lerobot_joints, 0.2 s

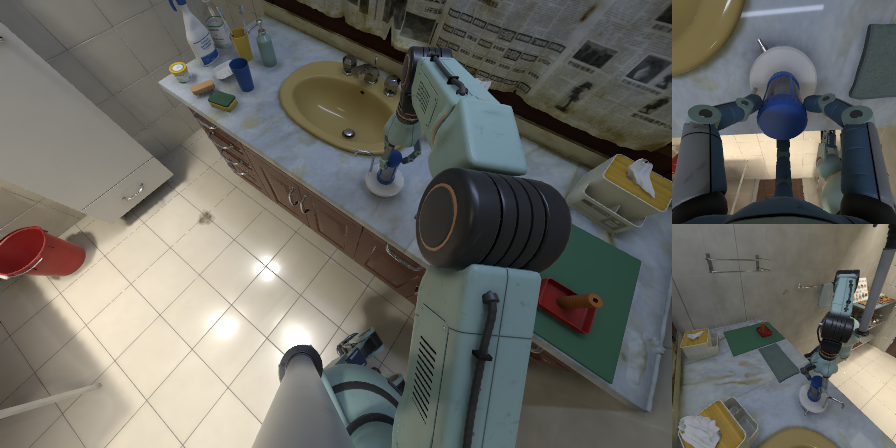R joints -56 53 50 -8 73 159, 358 554 140, 0 0 -100, -19 -98 0, 54, tips 0 -36 146, 29 17 146, -31 17 146. Torso joints 248. Camera 2 260 671, 19 34 -92, 87 -49 0
{"j1.pos": -56.2, "j2.pos": 52.5, "j3.pos": 49.8, "j4.pos": -7.6, "j5.pos": 72.7, "j6.pos": 158.8, "grip.pos": 38, "thumb_x.pos": 0.0, "thumb_y.pos": -36.3, "thumb_z.pos": 146.0, "index_x.pos": 29.0, "index_y.pos": 16.8, "index_z.pos": 145.8, "middle_x.pos": -31.4, "middle_y.pos": 16.8, "middle_z.pos": 145.8, "t1.pos": 247.9}

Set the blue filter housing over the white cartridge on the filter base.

{"j1.pos": -56.2, "j2.pos": 52.5, "j3.pos": 49.9, "j4.pos": -7.6, "j5.pos": 72.6, "j6.pos": 158.5, "grip.pos": 41, "thumb_x.pos": 0.0, "thumb_y.pos": -38.3, "thumb_z.pos": 145.9, "index_x.pos": 32.4, "index_y.pos": 18.7, "index_z.pos": 145.8, "middle_x.pos": -32.6, "middle_y.pos": 17.9, "middle_z.pos": 145.7, "t1.pos": 247.8}
